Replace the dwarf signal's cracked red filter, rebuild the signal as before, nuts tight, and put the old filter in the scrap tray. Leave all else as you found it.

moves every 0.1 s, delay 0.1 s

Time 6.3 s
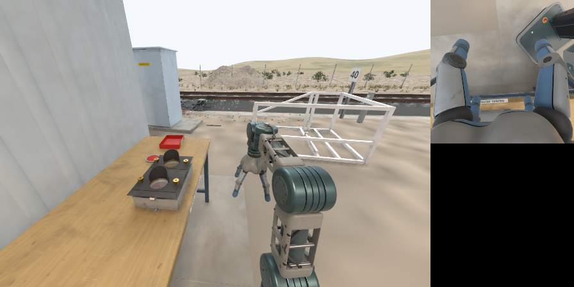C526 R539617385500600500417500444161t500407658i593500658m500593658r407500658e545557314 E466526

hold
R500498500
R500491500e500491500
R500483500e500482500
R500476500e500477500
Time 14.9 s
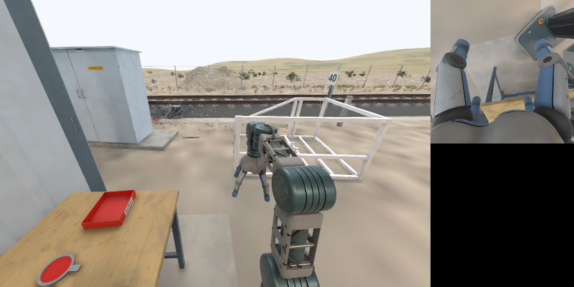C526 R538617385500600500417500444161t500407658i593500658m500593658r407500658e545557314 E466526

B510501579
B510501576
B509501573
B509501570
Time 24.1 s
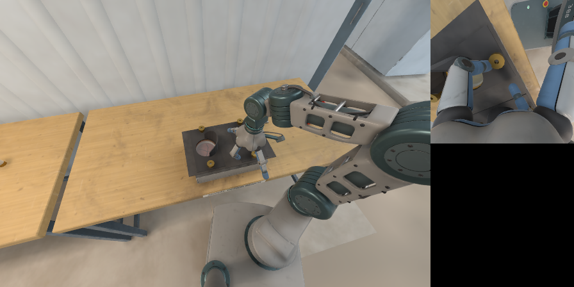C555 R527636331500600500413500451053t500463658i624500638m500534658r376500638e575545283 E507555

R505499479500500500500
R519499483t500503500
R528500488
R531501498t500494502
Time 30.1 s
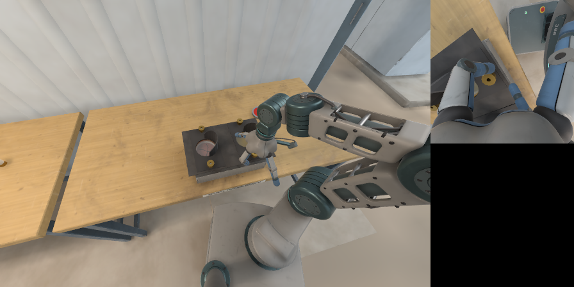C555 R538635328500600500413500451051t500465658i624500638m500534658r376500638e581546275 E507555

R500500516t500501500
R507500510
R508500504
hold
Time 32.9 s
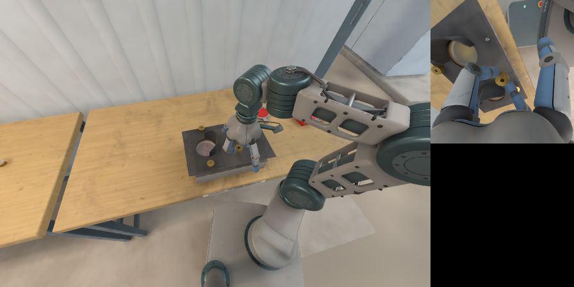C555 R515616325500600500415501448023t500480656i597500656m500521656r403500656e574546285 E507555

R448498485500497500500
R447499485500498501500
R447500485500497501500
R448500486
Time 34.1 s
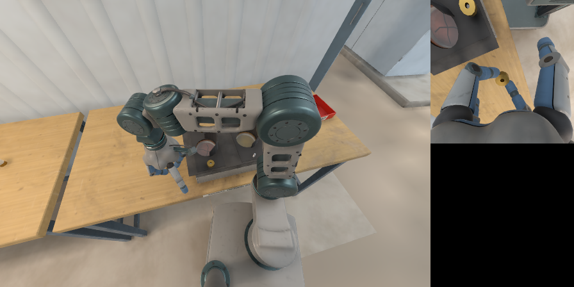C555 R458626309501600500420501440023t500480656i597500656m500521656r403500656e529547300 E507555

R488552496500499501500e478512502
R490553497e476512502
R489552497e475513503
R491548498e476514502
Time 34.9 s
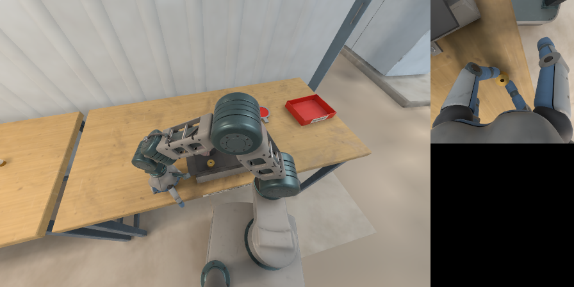C555 R450663307501600500420501439023t500480656i597500656m500521656r403500656e509557301 E507555

Rt500507497m500487494
Rt500503499m500495498
Rt500499500m500501500
Rt500497500m500503500
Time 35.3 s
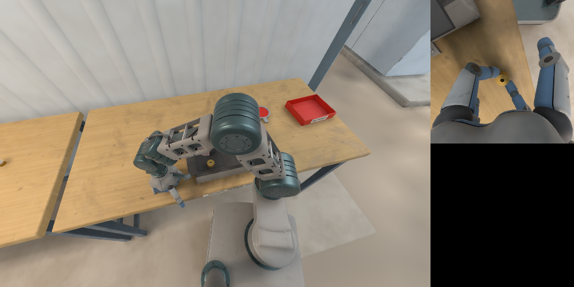C555 R450663307500600500420501439025t500479657i597500656m500522657r403500656e509557301 E507555

R500500500t500495500m500505500
Rt500487500i513500493m500512500r487500493
Rt500489500i518500490m500510500r482500490
Ri521500486r479500486
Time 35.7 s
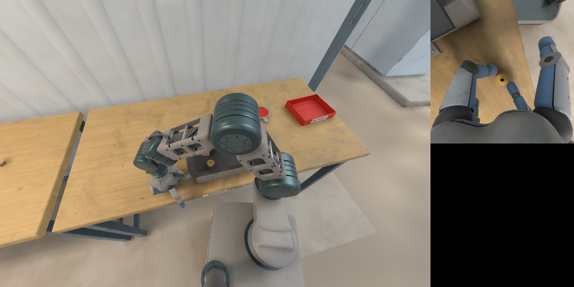C555 R450663307500600500420501439045t500468657i606500652m500532657r394500652e509557301 E507555

Rt500498501
Ri508500493m500501501r492500493
Ri506500495r494500495
Ri505500496r495500496
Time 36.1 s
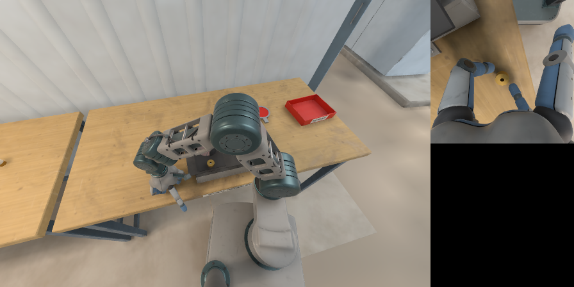C555 R450663307500600500421501439050t500466658i620500641m500535658r380500641e509557301 E507555

hold
hold
R501483501
R503465502
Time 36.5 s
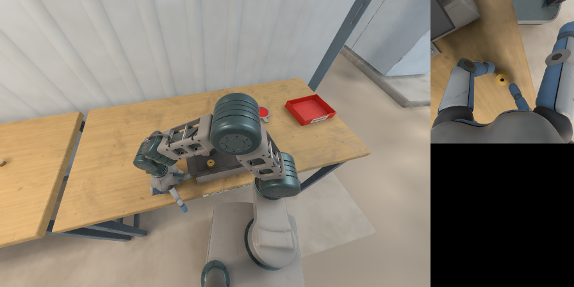C555 R450661307501600500421501439050t500466658i624500639m500535658r377500639e510556301 E507555

R507454506500501500500
R511452510500503500500
R513451513500504500500
R515451514500504500500
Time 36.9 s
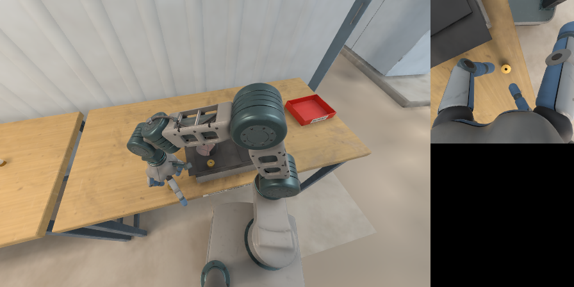C555 R454641311500600501419500442050t500466658i624500638m500535658r376500639e521550301 E507555

R516450514500503499500
R516451515500504499500
R519457517500505499500
R523466521500506499500
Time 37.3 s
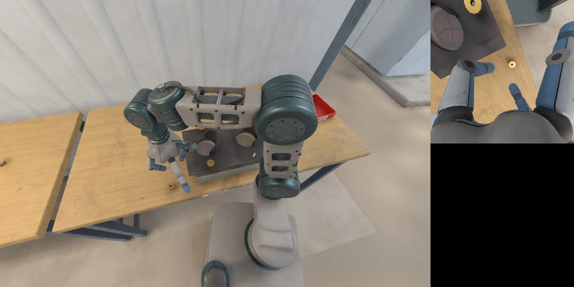C555 R461620317500600501415500447050t500466658i624500638m500535658r376500639e531547301 E507555

R529479527500507500500
R534489532500508500500
R539496535500509499500
R540499536500510499500
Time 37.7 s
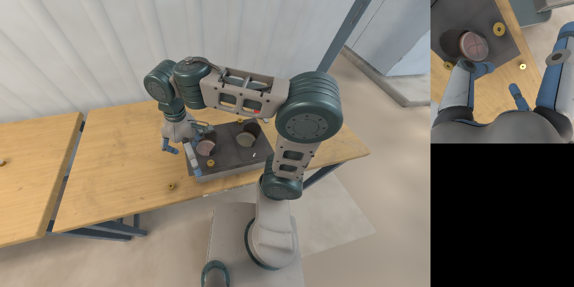C555 R473614328500600500410500455050t500466658i624500638m500535658r376500638e539546301 E507555

R540501536500510500500
R540500537500510500500
R540500537500510500500
R539500536500509499500
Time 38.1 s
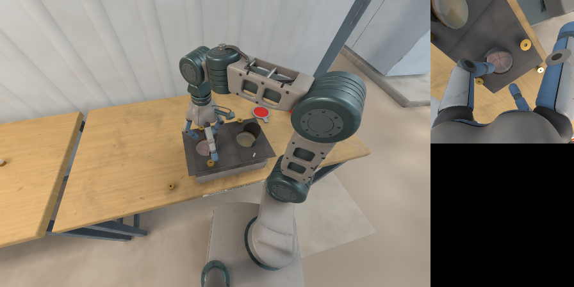C555 R490614344500600500405500469050t500466658i624500638m500535658r376500638e547546301 E507555

R539501536501509499500
R540503536501510500500
R540506536501510500500
R540507536500510500500
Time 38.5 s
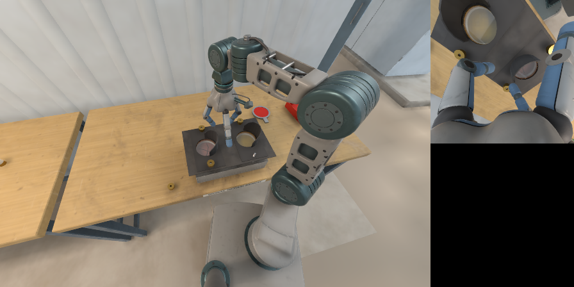C555 R507615359500600500402500483050t500466658i624500638m500535658r376500638e552546303 E508555

R539507536500510499500
R538508535501509499500e508505517
R532511529501508500500
R525514521501506500500
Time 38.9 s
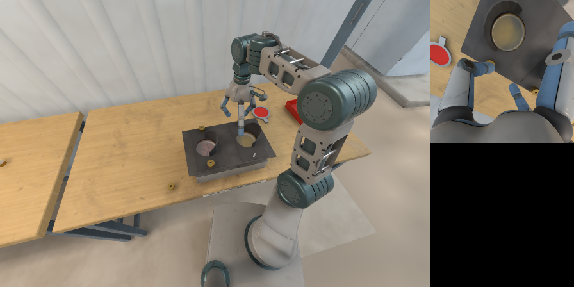C555 R523619374500600500400500496050t500466658i624500638m500535658r376500638e555549309 E508555

R512510512
hold
hold
R500499499500501500500
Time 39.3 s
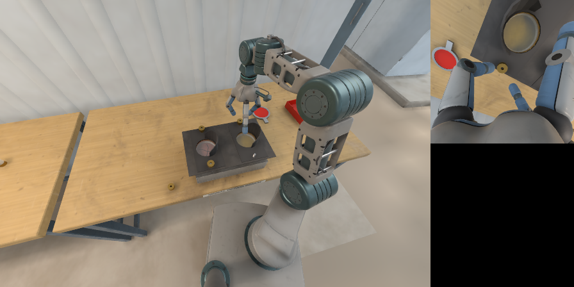C555 R528623379500600500400500500050t500466658i624500638m500535658r376500638e557550313 E507555

R500500500
R500500500500500500500
R500502500
R500513500
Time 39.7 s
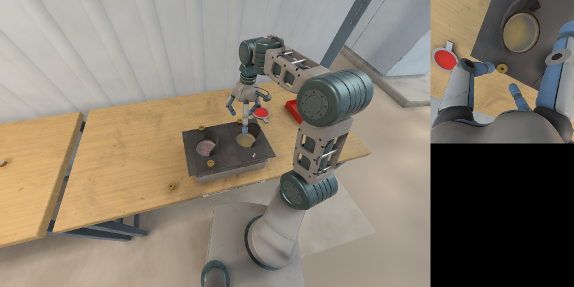C555 R528623379500600500400500501050t500466658i624500638m500535658r376500638e557550313 E507555

R500526500
R500531500
R497529502
R484517510
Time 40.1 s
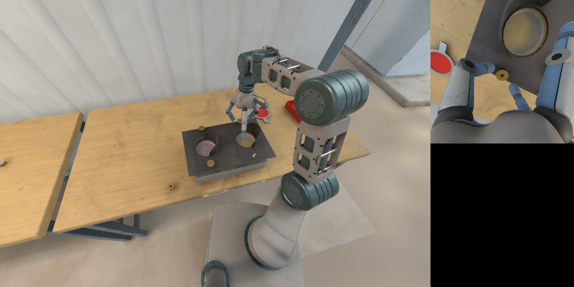C555 R528634379500600500400500501050t500466658i624500638m500535658r376500638e556551315 E507555

R471506517
R468501514
R472500503
R482499489t500505498
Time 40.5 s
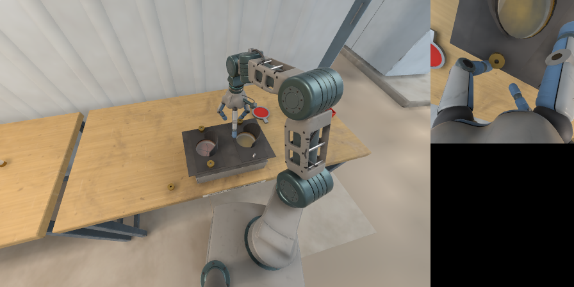C555 R517636384501600500400501501053t500463658i624500638m500535658r376500638e548554321 E507555

R494499480t500504498
R508499475
R519500475
R527500484t500494502
